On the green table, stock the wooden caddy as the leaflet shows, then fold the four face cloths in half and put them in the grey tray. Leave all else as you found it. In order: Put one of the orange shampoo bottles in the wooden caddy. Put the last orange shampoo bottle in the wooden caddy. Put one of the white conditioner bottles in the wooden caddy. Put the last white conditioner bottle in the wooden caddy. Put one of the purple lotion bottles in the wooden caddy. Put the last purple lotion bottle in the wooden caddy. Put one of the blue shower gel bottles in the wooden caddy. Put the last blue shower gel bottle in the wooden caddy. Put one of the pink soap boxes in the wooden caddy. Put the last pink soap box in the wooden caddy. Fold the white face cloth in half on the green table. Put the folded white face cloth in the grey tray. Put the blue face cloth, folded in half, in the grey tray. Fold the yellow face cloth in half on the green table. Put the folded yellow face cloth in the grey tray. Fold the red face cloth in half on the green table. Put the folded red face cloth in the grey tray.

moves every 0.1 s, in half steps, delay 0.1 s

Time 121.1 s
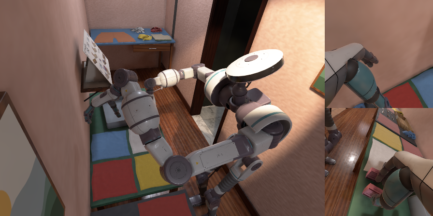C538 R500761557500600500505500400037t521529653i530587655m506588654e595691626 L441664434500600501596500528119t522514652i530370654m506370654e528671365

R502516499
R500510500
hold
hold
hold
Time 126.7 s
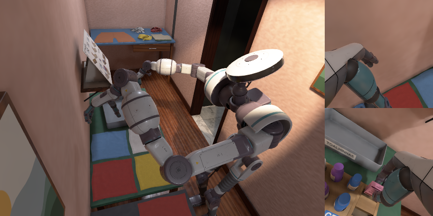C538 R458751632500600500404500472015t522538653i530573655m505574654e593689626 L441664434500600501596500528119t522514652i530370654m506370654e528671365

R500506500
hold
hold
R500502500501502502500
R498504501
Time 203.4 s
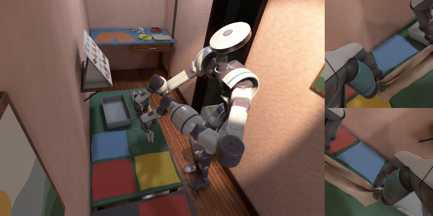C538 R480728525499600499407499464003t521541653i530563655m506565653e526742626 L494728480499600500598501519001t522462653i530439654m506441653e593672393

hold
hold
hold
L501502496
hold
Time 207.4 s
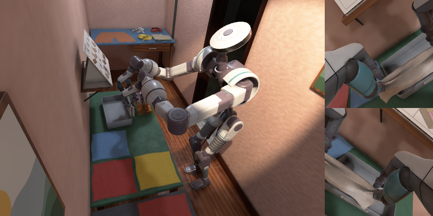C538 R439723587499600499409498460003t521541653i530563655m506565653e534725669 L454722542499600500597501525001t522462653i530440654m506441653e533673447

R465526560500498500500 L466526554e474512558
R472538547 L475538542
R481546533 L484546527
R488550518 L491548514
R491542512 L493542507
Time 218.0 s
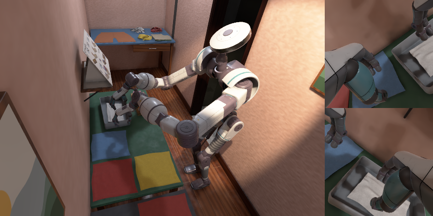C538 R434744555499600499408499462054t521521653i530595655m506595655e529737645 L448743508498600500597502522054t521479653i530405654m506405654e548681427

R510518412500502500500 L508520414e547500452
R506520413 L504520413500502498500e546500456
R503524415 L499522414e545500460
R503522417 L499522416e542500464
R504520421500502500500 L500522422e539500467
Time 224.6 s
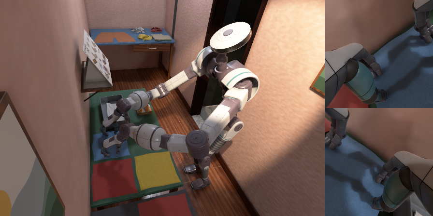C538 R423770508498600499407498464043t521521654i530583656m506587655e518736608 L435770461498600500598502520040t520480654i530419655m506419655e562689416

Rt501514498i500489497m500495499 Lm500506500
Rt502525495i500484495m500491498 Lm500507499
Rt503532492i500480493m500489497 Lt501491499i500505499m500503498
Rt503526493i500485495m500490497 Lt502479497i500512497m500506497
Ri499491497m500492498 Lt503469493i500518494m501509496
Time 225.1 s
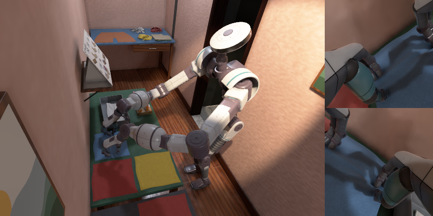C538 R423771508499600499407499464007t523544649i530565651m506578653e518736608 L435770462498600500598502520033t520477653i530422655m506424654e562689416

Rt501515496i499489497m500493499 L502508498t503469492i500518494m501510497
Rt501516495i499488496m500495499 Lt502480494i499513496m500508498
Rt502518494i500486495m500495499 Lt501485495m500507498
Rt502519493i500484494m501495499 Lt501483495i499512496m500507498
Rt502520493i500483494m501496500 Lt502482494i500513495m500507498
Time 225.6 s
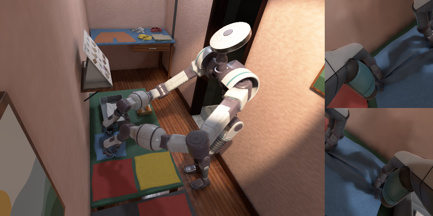C538 R423771508499600499407499464001t522545651i530565653m506567650e518736608 L435770462499600500598501520001t522456650i529435652m506434652e562689416

Rt502521493i499482494m500496500 Lt502480494i500515495m500508498
Lt502479493m501509498
Rt503522492i498481492m500496499 Lt502478492i500516494m501509497
Rt503523492i498480492m500496500 Lt502476492i500517494m501509497
R498502502 L500506498i499517493
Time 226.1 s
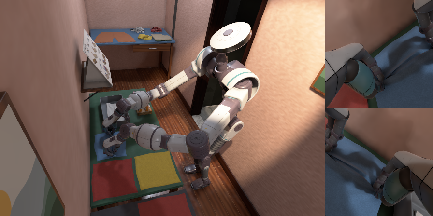C538 R424770508499600499407498464000t521546651i529563654m506564651e518736608 L435770462498600500598502520000t523457652i531436653m506438653e562689416

R498500502t504524491i499479491m500496499 L500504500t501475491i497517493m500509496
R498496500t503525491m501495498 L500498500t501473490i496518493m500509496
R498490500i496480491m501494498 L500492498
R498486500 L500488498t502472490i498519492
R500486500t505525490 L500486500t502471489i498520491m502507496
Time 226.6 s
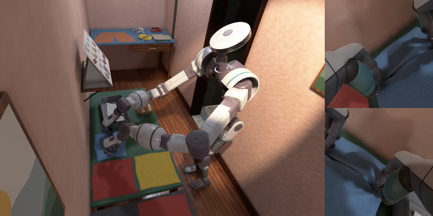C538 R423769508499600499407499464000t520547652i530562655m507563653e518736608 L435768461499600500598501520000t523457652i531438654m505442653e562688415

R502488500t504526490m500493497 L500488500
R502494500 L500494500
R500498500 L500498500
hold
hold
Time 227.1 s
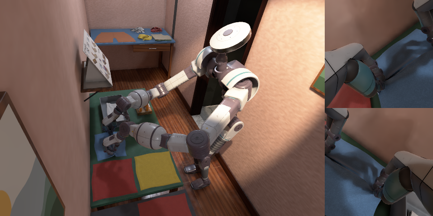C538 R423766508499600499407499464000t521547652i531562655m506563653e517735608 L435766462499600500598501520000t523456652i532438655m507442653e562687415

hold
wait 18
R500498500 L500498500
R500494500 L500494500
R500490500 L502490498
R502486502 L502486498
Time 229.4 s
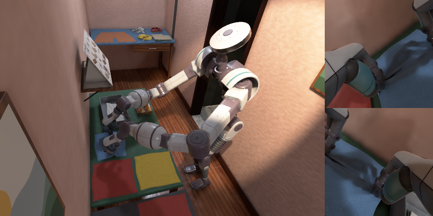C538 R423766508499600499407499464000t521547652i531562655m506563653e517735608 L435765462499600500598501520000t523456652i532438655m507442653e562687415

R502480502 L502480500e501484494
R502478500 L502476502
R502480500 L504480501
R502484500 L504486501
R500486500 L500488498
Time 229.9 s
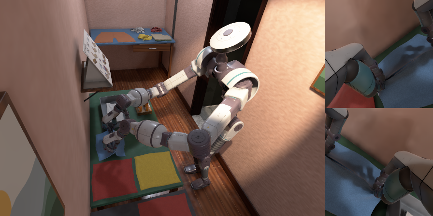C538 R424761508499600499407499464000t521547652i531562655m506563653e516733608 L436760462499600500598501520000t523456652i532438655m507442653e563684413

R500490500 L500492500
hold
hold
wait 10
R502496500 L502496500
R504490501 L504490501
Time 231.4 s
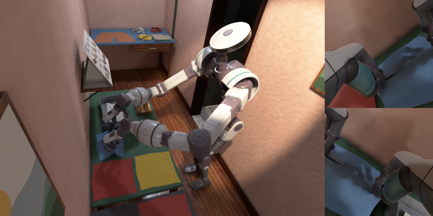C538 R424759508499600499407499464000t521547652i531562655m506563653e516733608 L436759462499600500598501520000t523456652i532438655m507442653e563683413

R505480503 L506478501
R509470504e492488509 L510468502
R511458504 L514458503
R515450505 L517450506
R521446508 L521444508e510470484
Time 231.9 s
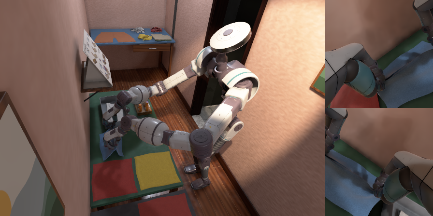C538 R426752509498600499407498464000t521547652i531562655m506563653e514731610 L438752462498600500598502520000t523456652i532438655m507442653e565680411

R523438515 L524438513e510466484
R523438525 L526438524e509470487
R526442534 L528440532e506474493
R528450543500498498500 L530450543e501478496
R526458550 L530458551e496482499
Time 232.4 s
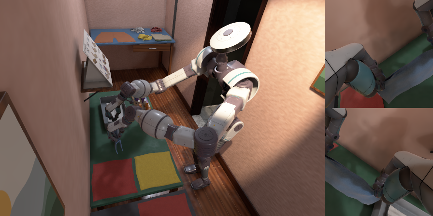C538 R432737514498600499407498464000t521547652i531562655m506563653e513728615 L445736467498600500598502520000t523456652i532438655m507442653e567673407

R525466556 L529466555e491488504
R524468560 L529468559500498500500e486488507
R524470562500498498500 L526470561
R521474566 L524474562
R514476568 L519476565
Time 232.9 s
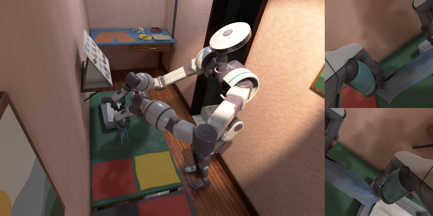C538 R439727529499600499407498463000t521547652i531562655m506563653e514728628 L453727483498600500598502521000t523456652i532438655m507442653e565670408

R510482571502498498500 L514482570500498498500
R503488572 L508486571e460490535
R498490571 L502488572e457490538
R493494572500498500500 L498492571e457498542
R491500572 L493498572e454502546
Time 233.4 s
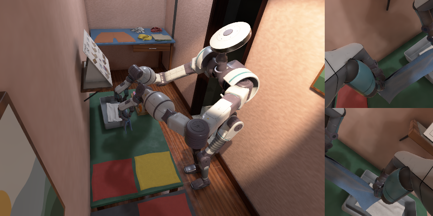C538 R442722548498600499407498462000t521547652i531562655m506563653e518726643 L456721501498600500598502522000t523456652i532438655m507442653e556668416

R485496572 L489498571500498500500e453498550
R485500571 L489500571
R485502571500498498500 L487498571500498500500
R485500572 L487500571
R485500572e524482554 L489500573e460498557
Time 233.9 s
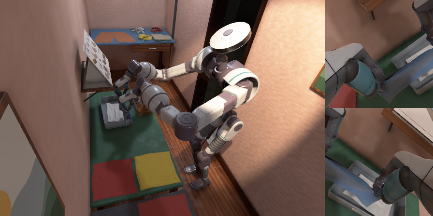C538 R439722567499600499408499461000t521547652i531562655m506563653e524724658 L453721521499600500597501523000t523456652i532438655m507442653e544669429

R487500571500498500500 L489500571498498500500e460494557
R487498571 L489498571e461498559
R487504571 L489502571e465504560
R484506570 L487506571e469504559
R484516566500498500500 L486514567e472506557
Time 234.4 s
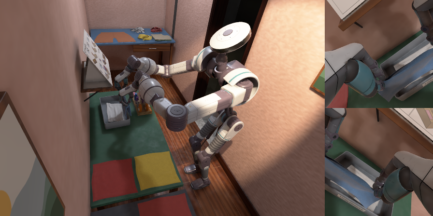C538 R435722586499600499409499460000t521547652i531562655m506563653e530719671 L450721541499600499597501524000t523456652i532438655m507442653e533669445

R487532552 L489532555500498500500e480518549
R490544537 L490542539e486524536
R491546523 L491546523e493524523
R494546511 L493546513e497524514
R495534505 L493534507e500518508
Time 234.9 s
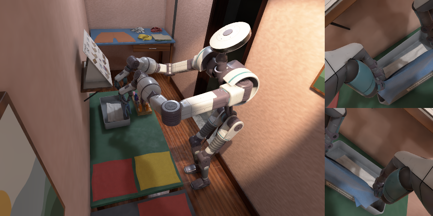C538 R432731599499600499409499459000t521547652i531562655m506563653e537720678 L447730554500600499597500525000t523456652i532438655m507442653e528674458

R497528505 L497528504e501516504
R497518504 L499518504e502510502
R500512502 L500512502e502508500
L498504502e502502500
R500502500 L500502500
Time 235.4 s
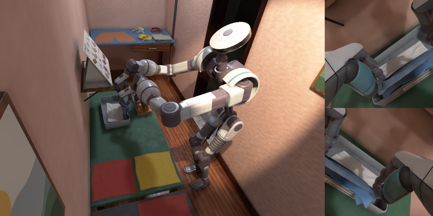C538 R431738600499600499409499459000t521547652i531562655m506563653e540721679 L446737555499600499597501525000t523456652i532438655m507442653e528677460

hold
hold
hold
hold
hold
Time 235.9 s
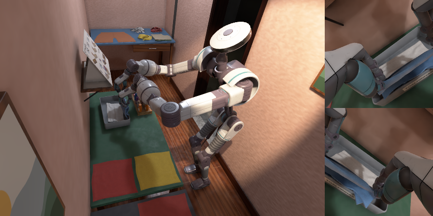C538 R431738600499600499409499459000t521547652i531562655m506563653e540721678 L446737555499600499597501525000t523456652i532438655m507442653e528677460

hold
hold
hold
hold
hold
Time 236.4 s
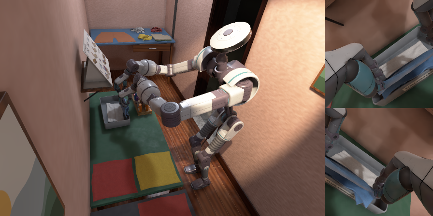C538 R431738600499600499409499459000t521547652i531562655m506563653e540721678 L446737555499600499597501525000t523456652i532438655m507442653e528677460

hold
hold
hold
hold
hold
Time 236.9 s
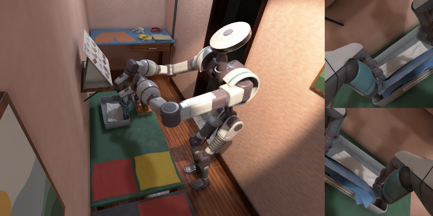C538 R431738600499600499409499459000t521547652i531562655m506563653e540721678 L446737555499600499597501525000t523456652i532438655m507442653e528677460

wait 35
R496502499 L496502499
R492502498 L490502498
R485506495 L485504495
R477508493 L477508493
R471512492 L471514492
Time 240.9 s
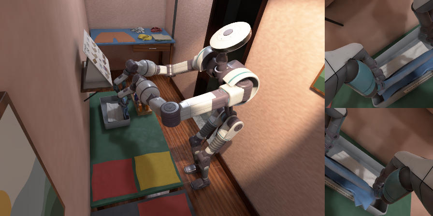C538 R428739600499600499409499459000t521547652i531562655m506563653e538722677 L444737554499600499597501525000t523456652i532438655m507442653e527677460

R465514491 L467516491
R465522491 L466520489e499504506
R469524492 L468524489502500502500e499506506
R471526492 L471526492
R473528490 L475528493
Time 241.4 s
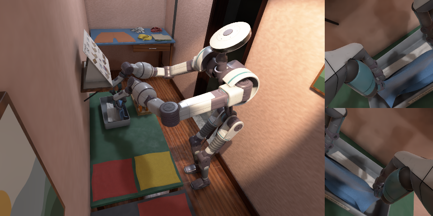C538 R420744597500600499409499459000t521547652i531562655m506563653e534723671 L435743552499600500597501525000t523457652i532438655m507442653e527679463

R475528493500500502500 L475530493
R477526493 L477526493
R481522494 L481520494
R484518497 L485516495
R490512498 L491512496
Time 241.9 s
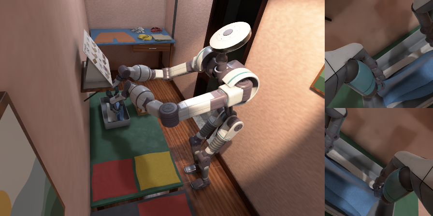C538 R413751595499600499409499459000t521547652i531562655m506563653e531725666 L429750550499600500597501525000t523457652i532438655m507442653e527683465

R495506497 L494508499
R498502498 L498504500
R500502500
hold
hold
hold
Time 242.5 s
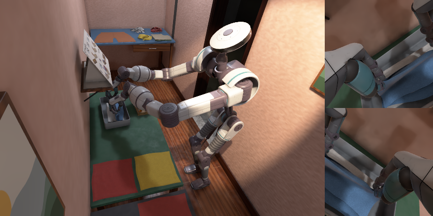C538 R412752595499600499409499459000t521547652i531562655m506563653e531726664 L428751550498600500597502525000t523457652i532438655m507442653e527684466

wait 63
R498502500 L496502499
R494506499 L494506499
R488512498 L491512496
R484518497 L485518495e496500507
R483522494 L481522494
R481522494 L480522496
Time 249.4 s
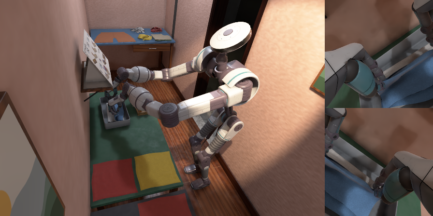C538 R410755594499600499409499459000t521547652i531562655m506563653e530726662 L425754549499600500597501525000t523457652i532438655m507442653e526684467

R480524496 L481524494
R482526496 L483524494
R486526497 L485524495
R488522498 L489522496
R491518496 L491520496
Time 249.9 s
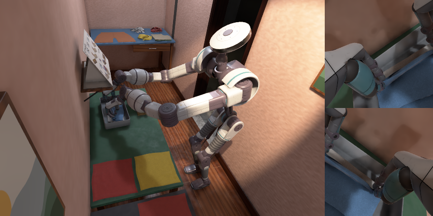C538 R405761593499600499409499459000t521547652i531562655m506563653e528728658 L420760547499600500597501525000t523457653i532438655m507442653e526687471

R492516498 L493516496
R494510499 L496510499
R496506499 L498506500
hold
hold
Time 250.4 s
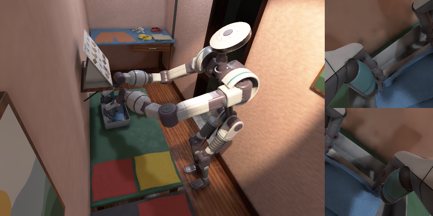C538 R403765593499600499409499459000t521547652i531561655m506563653e527729656 L419764547498600500597501525000t523457653i532438655m507442653e526690472

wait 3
Rt504523491i498483492m500495497 Lt501475491i497517493m499505498
Rt502510496i499497498m500504500 Lt500487496i498502498m499494500
Rt502494500i500513500m500514501 Lt499502500i498492499m499483502
Rt502488501i501517500m500515502 Lt498508501i498483501m500485501
Rt502486502i500517500m500513502 Lt499512502i498483500m500483501
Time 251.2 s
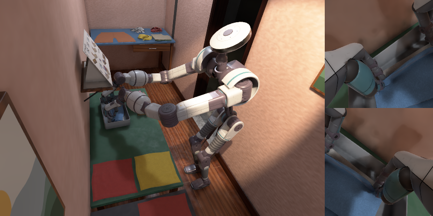C538 R403765593499600499409499459005t521545652i530569654m506572653e527729656 L419764547498600500597502525003t522456652i531433654m506430654e526690472

Rt500492501i500509500m500506501 Lt499510501i499489500m500491500
Rt500498501i500502500m500501500 Lt500507500i499497499m500496500
Lt500504500
Ri500499500 Lt500501500i500501500
Lt500498500i501500500
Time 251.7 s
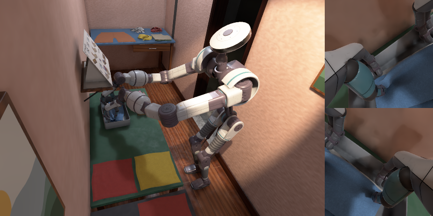C538 R403765593499600499409499459025t521535654i530581655m506580655e527729656 L419764547498600500597502525028t521468653i529419654m506420654e526690472

Lt501493499i500502500
Lt501490498i500504499m500502499
Lt501490498i500505499
Lt500495499i500503499
L498498500t500499500i500501500m500501500
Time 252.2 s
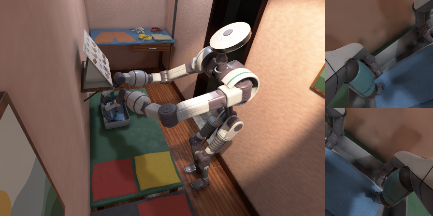C538 R403765593499600499409499459024t521536654i530580655m506580655e527729656 L419764547498600500597502525016t522459652i530423654m506421653e526690472

R500498500 L498496500t499502501i500499501
R498492500 L498492500t499503501i500498501m500500501
R496486499 L498488500m500500501
R498480500 L498480500
R502474500 L502476500m500501500e497480495
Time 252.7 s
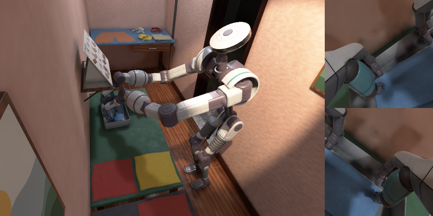C538 R403763593499600499409499459024t522536654i530580655m506580655e527728656 L418762547498600500597502525017t522460652i530423654m506422654e526689472

R506472501 L506472501t500504501i500497500m500498500
R510472502 L510472502
R512476502 L512476502
R509476504 L510474502
R507480504 L508478502t500501500
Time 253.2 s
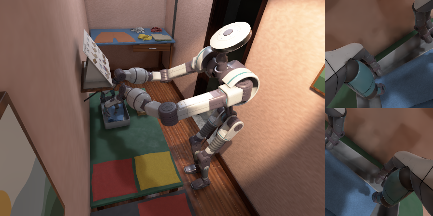C538 R405756593499600499409498459024t522535654i530580655m506580655e527726658 L420755547498600500597502525023t521463653i530420654m506420654e526685470

R505486503 L506488501
L504496503
hold
hold
hold
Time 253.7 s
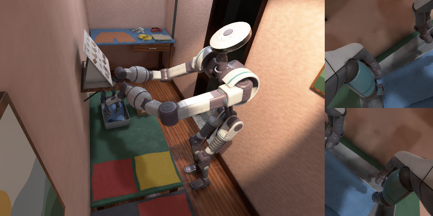C538 R406753594499600499409499459024t522535654i530580655m506580655e527725659 L421752548498600500597502525024t521464653i530420654m506420654e526684469

R509494498t500497500i500502500m500503500 L509494498t500504500i500497500m500496500
R519486496t500494500i500506500m500506500 L520488494t500507500i500493500m500493500
R537476491t500491500i500509500m500509500 L535478491t500510500i500491500m500490500
R552468486t500490500i500510500m500510500 L551470488t500511500i500490500m500490500e511482455
R568464475t500491500i500509500m500509500 L566462475t500509500i500492500m500492500e517476438
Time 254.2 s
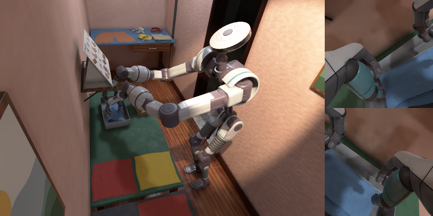C538 R411749592498600499409498459039t521528654i530588655m506588655e528725662 L427749546498600500597502525041t521472653i530411654m506411654e527683465

R577462463 L575462462t500505500e525480428
R576470446500502498500 L574470446500502498500e535486419
R571478435 L569480433e542488417
R567490424500502498500 L563490423499502496500e546490416
R562496419 L558496418499504496500e552492417
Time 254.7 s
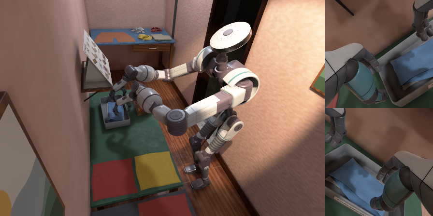C538 R431741579498600499408498460053t521521654i530595655m506595655e533728665 L446741533497600500597503524053t521479653i530405654m506405654e535678445

R560498418500502498500 L556498416e558492416
R560494418500502498500 L556496416500502498500e562490419
R562498419500502498500 L558498416500502498500e565492422
R560494418500502498500 L556496418500502498500e569492424
R557496420500502498500 L556498418500502498500e572490429
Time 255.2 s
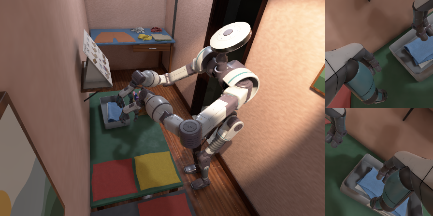C538 R449740555499600499407498462053t521521654i530595655m506595655e532735652 L463739509498600500598502522053t521479653i530405654m506405654e555676418

R557498420 L554500415500502498500e575490432
R558500418500502500500 L554500415500502498500e579490435
R556500416 L554502417e582490439
R554502415 L552504415500502498500e585488444
R554504415 L550506414e586488448
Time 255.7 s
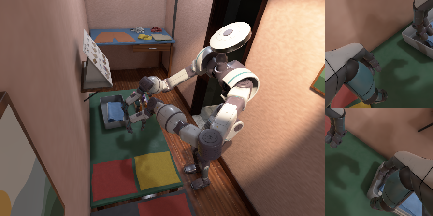C538 R463740535498600498407498464053t521521654i530595655m506595655e530741640 L476739488498600500598502520053t521479653i530405654m506405654e572674404

R555510413 L550510414e590492451
R551506412 L550508414e590490457
R550506414 L548508414e592488462
R550510414 L548510414e593488466
R550510414 L548512414e594490470
